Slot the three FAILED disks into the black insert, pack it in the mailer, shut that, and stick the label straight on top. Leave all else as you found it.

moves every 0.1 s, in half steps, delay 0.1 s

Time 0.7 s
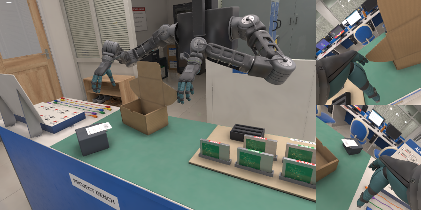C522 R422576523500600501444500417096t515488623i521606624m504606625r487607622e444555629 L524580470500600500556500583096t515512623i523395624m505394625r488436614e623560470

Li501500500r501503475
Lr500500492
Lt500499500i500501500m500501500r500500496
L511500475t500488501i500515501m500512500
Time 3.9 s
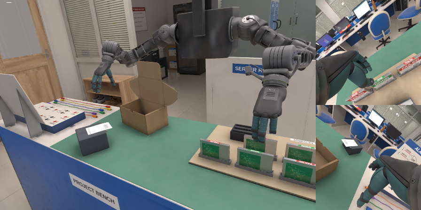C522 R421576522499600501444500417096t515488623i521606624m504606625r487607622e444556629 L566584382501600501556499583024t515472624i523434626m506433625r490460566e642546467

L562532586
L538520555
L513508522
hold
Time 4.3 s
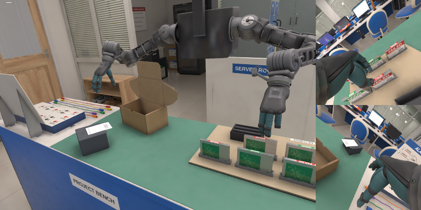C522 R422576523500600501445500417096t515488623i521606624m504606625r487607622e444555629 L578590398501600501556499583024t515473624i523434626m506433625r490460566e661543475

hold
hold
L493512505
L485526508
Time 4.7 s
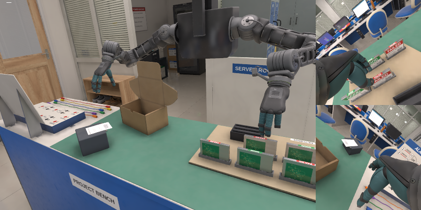C522 R422576523500600501444500417096t515488623i521606624m504606625r487607622e444555629 L579590398501600502556498583024t515473624i523434626m506433625r490460566e662543476

L482534512
L487532510
L493528507
L498526502
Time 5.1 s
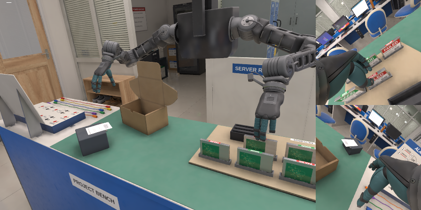C522 R421576523500600501444500417096t515488623i521606624m504606625r487607622e444555629 L576595400501600502556498583024t515473624i523434626m506433625r490460566e660545476

L500522500
L500520500
L500514500
hold
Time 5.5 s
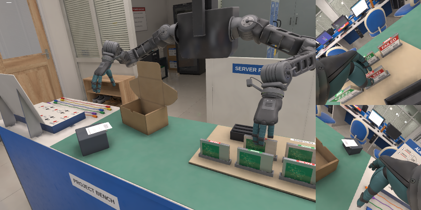C522 R421576523500600501444500417096t515488623i521606624m504606625r487607622e444555629 L575600400501600502556498583024t515473624i523434626m506433625r490460566e660547476

hold
L500500500
hold
Lt500495500i500506500m500505500
hold
Li500507499m500505500
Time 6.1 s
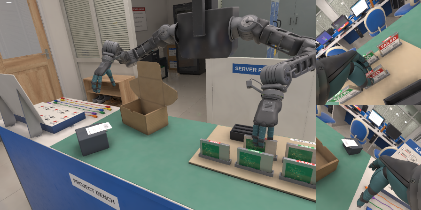C522 R421576523500600501444500417096t515488623i521606624m504606625r487607622e444555629 L575601400501600502556498583019t515470624i524437626m506436625r490460566e660547476

Lt500496500i500506499m500505500
Lt500496500i500504500m500505500
Lt500496500m500505500
Lt500499500i500500499m500501500
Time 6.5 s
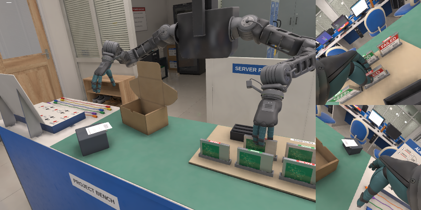C522 R421576523500600501444500417096t515488623i521606624m504606625r487607622e444555629 L575601400501600502556498583008t515466624i524443626m506442625r490460566e660547476

Lt501490497i499505498m500504498r500500498
Lt502481492i498509496m500507495r500500497
Lt502481492m500508495
Lt501482493i498510496m499509496r500500497
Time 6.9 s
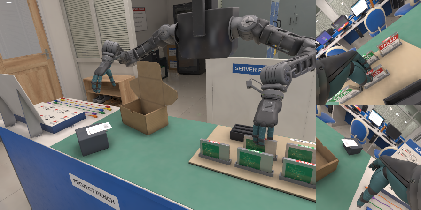C522 R421576523500600501444500417096t515488623i521606624m504606625r487607622e444555629 L575601400501600502556498583005t516463624i523443625m506443624r490460564e660547476

Li498511496r500500497
Lt502481493m499510496r500500497
Lt502481493m500509496r500500497
L500492500t502482493m500508496r500500497
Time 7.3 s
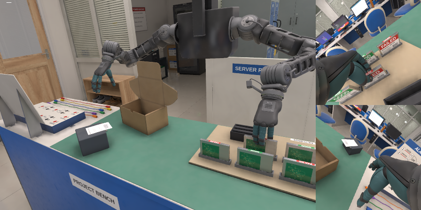C522 R421576523500600501444500417096t515488623i521606624m504606625r487607622e444555629 L575601400501600502556498583004t515463624i523444625m506444625r490460561e660547476

L500480500t502483494i499509497
L500452500t501485495i499508497m499507497r500499498
L500422500t501486495m499506497
L502402504i498507497r500499498
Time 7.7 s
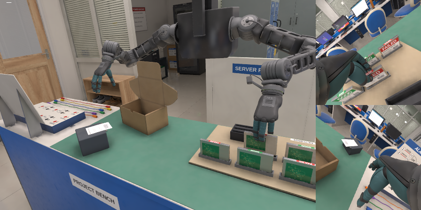C522 R421576523500600501444500417096t515488623i521606624m504606625r487607622e444555629 L575595401501600502556498583005t515464624i524444625m506444625r490459558e660546476

L502400514t501487496i499507498r499499499
L505424539t501488496i499506498m500505498
L511462574r500498499
L516494597
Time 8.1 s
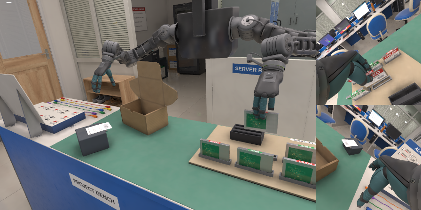C522 R421576522500600501444500417096t515488623i521606624m504606625r487607622e444555629 L576578405501600501556499583005t515464624i524444625m506444625r490458556e663540476

L517506607
L515506605500500500500t501489497
L513506604m500505498
L512506582t501490497i499505498
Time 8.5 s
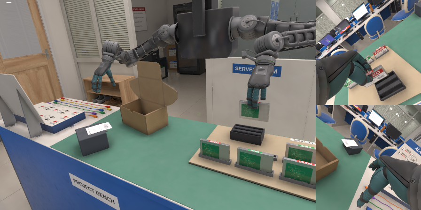C522 R421576523500600501445500417096t515488623i521606624m504606625r487607622e444555629 L579578426501600501556499583005t515464624i524444625m506444625r490457556e675530483

L507504545m500504498
Lt501491497
Li499504499
Lt501492497
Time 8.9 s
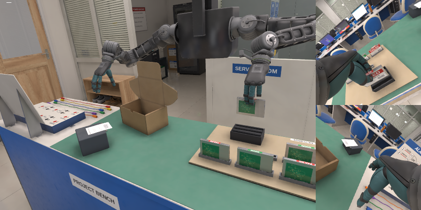C522 R421576523500600501444500417096t515488623i521606624m504606625r487607622e444555629 L580579435501600501556499583005t515464624i524444625m506443625r490457556e679522487

L500502498t501491497
L500516498498496500500i499505498
L500532498496492500500
L502544500t501490497
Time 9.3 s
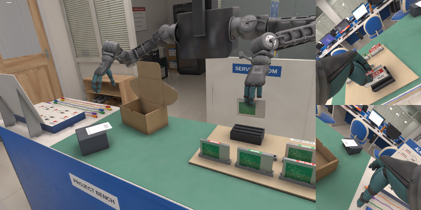C522 R422576523500600501444500417096t515488623i521606624m504606625r487607622e444555629 L581581434501600501555499584005t515464624i524444625m506444625r490457556e679523487

L502542498498496500500i499505498
L502528498t501489497i499506498m499505498
hold
Lt501489496
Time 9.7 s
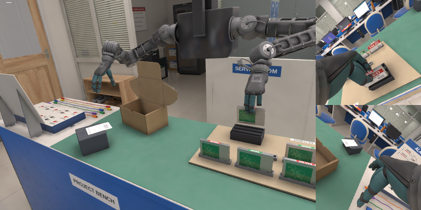C522 R421576523500600501444500417096t515488623i521606624m504606625r487607622e444555629 L581588434501600499552500585005t515464624i524444625m506444625r490457556e679525486

hold
hold
L496502502493502493500t501491497i499505498m500504498
L491504507486504486500t501489497i499506498m500505498
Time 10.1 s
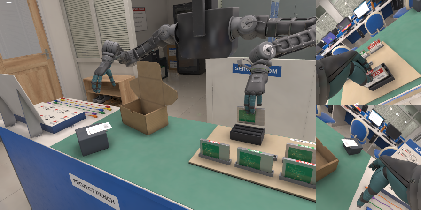C522 R422576523500600501444500417096t515488623i521606624m504606625r487607622e444555629 L581588434501600499552500585005t515464624i524444625m506444625r490457556e679525486

L487506510482502480500m500505497
L487506510483500478500t501487496i498507498m500506497e474542481
L489512507490500485500t501488496
L496516503497500496500
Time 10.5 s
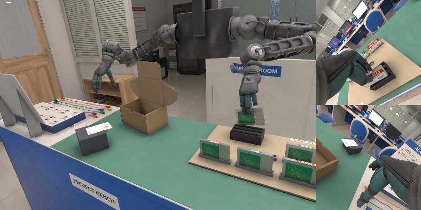C522 R421576523500600501444500417096t515488623i521606624m504606625r487607622e444555629 L579589436515598487554503584005t515464624i524444625m506444625r490457556e675532484

L502516498509500511500t501490497i499506498m500505498
L506510497517500524500m500504498
L509506493521500529500t501491497i499505498
L509506493517500526500
